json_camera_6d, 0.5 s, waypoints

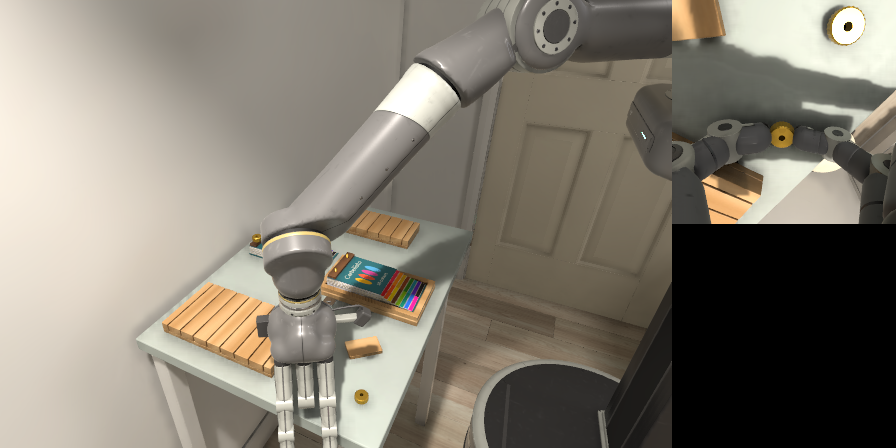R -48 261 708, 1 85 53, 9 53 -85, 16, tips 0 -23 157, 30 112 168, 0 17 159, -30 113 167. Base. Camera 599, -1 -85 -53
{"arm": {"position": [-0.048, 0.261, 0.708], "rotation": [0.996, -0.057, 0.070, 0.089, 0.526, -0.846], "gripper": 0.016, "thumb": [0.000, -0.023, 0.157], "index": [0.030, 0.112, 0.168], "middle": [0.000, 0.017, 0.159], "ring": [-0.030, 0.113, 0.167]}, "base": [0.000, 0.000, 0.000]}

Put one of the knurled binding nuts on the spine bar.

{"arm": {"position": [-0.048, 0.235, 0.701], "rotation": [0.996, -0.057, 0.070, 0.089, 0.525, -0.846], "gripper": 0.002, "thumb": [0.000, -0.018, 0.155], "index": [0.030, 0.109, 0.170], "middle": [0.000, 0.009, 0.156], "ring": [-0.030, 0.109, 0.169]}, "base": [0.000, 0.000, 0.000]}
